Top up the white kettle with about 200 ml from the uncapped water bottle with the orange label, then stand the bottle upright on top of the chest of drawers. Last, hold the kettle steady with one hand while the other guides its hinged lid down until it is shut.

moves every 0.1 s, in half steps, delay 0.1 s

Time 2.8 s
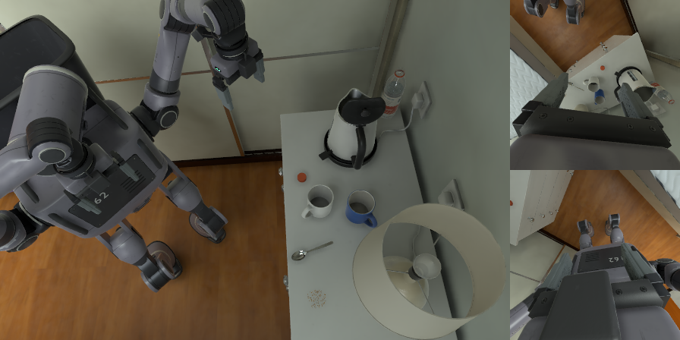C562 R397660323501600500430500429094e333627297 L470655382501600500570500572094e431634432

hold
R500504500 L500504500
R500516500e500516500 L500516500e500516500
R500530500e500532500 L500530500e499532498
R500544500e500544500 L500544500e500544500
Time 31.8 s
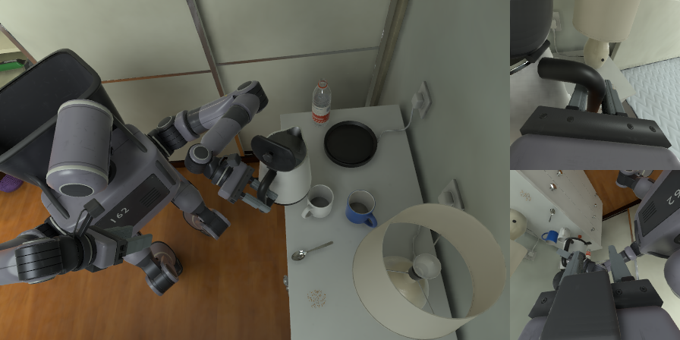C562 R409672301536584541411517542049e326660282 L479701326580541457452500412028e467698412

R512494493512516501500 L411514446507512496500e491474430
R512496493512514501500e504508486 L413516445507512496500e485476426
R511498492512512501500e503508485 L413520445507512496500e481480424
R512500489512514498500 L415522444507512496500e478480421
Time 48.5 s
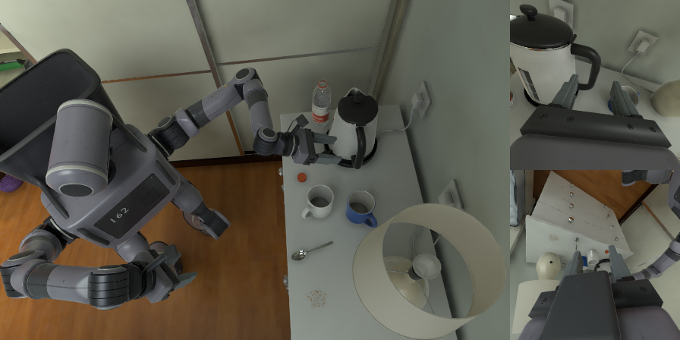C562 R430692288530590532433496574049e348670283 L528718374592540504508493401060e462713441

done
